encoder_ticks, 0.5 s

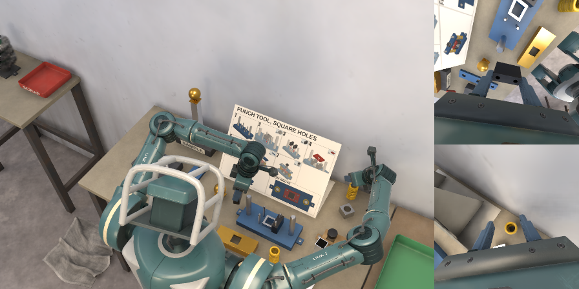R joints 105 42 -122 58 -40 49 -49, 669 -301 125, 43 44 -79, 71 -70 0, 54. L joints 111 9 -93 96 114 -102 12, 366 10 198, -6 23 -97, -96 -27 0, 56. Torso joints 317. Base. Camera -396 -442 1429, 55 38 -75, 52 -85 -5
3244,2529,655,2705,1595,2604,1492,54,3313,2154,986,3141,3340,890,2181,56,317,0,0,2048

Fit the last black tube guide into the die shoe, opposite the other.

3244,2529,655,2705,1595,2604,1493,54,3295,1988,956,2940,3286,907,1966,46,317,0,0,2048
